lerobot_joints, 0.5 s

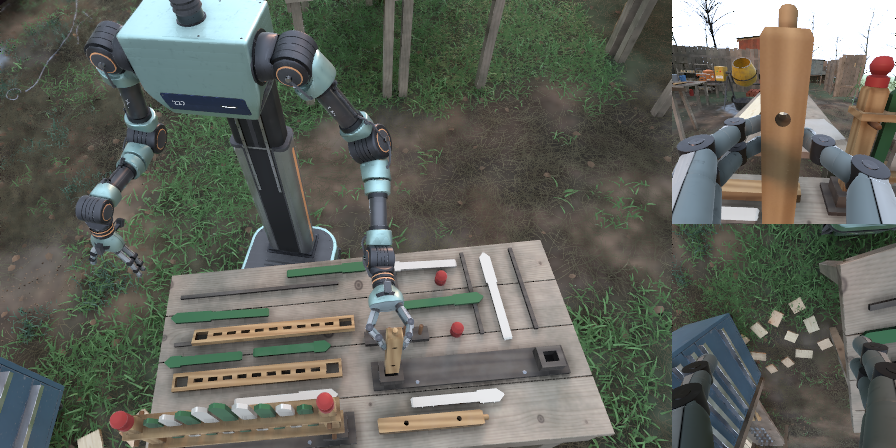R joints -6 9 110 1 -92 -90, 427 -308 180, 20 -14 -97, -2 99 -14, 126, tips 0 -75 146, 12 74 147, -12 74 147. L joints -10 32 72 -131 -25 -103, 551 541 256, 96 28 -1, 28 -96 -1, 30, tips 0 22 144, 12 -25 146, -12 -25 146. Torso joints 874. Base. Camera 928 560 1323, -54 -17 -82, -20 98 -8
{"right_j1.pos": -6.3, "right_j2.pos": 9.2, "right_j3.pos": 109.6, "right_j4.pos": 1.0, "right_j5.pos": -91.7, "right_j6.pos": -89.8, "right_grip.pos": 100, "right_thumb_x.pos": 0.0, "right_thumb_y.pos": -74.9, "right_thumb_z.pos": 145.6, "right_index_x.pos": 11.5, "right_index_y.pos": 73.6, "right_index_z.pos": 146.7, "right_middle_x.pos": -11.5, "right_middle_y.pos": 73.6, "right_middle_z.pos": 146.7, "left_j1.pos": -9.6, "left_j2.pos": 32.4, "left_j3.pos": 72.3, "left_j4.pos": -130.7, "left_j5.pos": -24.6, "left_j6.pos": -103.0, "left_grip.pos": 23, "left_thumb_x.pos": 0.0, "left_thumb_y.pos": 22.0, "left_thumb_z.pos": 144.4, "left_index_x.pos": 11.5, "left_index_y.pos": -24.8, "left_index_z.pos": 146.2, "left_middle_x.pos": -11.5, "left_middle_y.pos": -24.7, "left_middle_z.pos": 146.2, "t1.pos": 873.7, "forward.pos": 0.0, "left.pos": 0.0, "turn_left.pos": 0.0}

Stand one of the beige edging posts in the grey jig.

{"right_j1.pos": -6.3, "right_j2.pos": 9.3, "right_j3.pos": 109.6, "right_j4.pos": 1.0, "right_j5.pos": -91.7, "right_j6.pos": -89.8, "right_grip.pos": 100, "right_thumb_x.pos": 0.0, "right_thumb_y.pos": -74.9, "right_thumb_z.pos": 145.6, "right_index_x.pos": 11.5, "right_index_y.pos": 73.6, "right_index_z.pos": 146.8, "right_middle_x.pos": -11.5, "right_middle_y.pos": 73.6, "right_middle_z.pos": 146.8, "left_j1.pos": -6.4, "left_j2.pos": 29.2, "left_j3.pos": 65.0, "left_j4.pos": -139.8, "left_j5.pos": -28.1, "left_j6.pos": -96.6, "left_grip.pos": 12, "left_thumb_x.pos": 0.0, "left_thumb_y.pos": -5.1, "left_thumb_z.pos": 132.3, "left_index_x.pos": 11.5, "left_index_y.pos": -2.3, "left_index_z.pos": 138.2, "left_middle_x.pos": -11.5, "left_middle_y.pos": -2.2, "left_middle_z.pos": 138.2, "t1.pos": 873.7, "forward.pos": 0.0, "left.pos": 0.0, "turn_left.pos": 0.0}
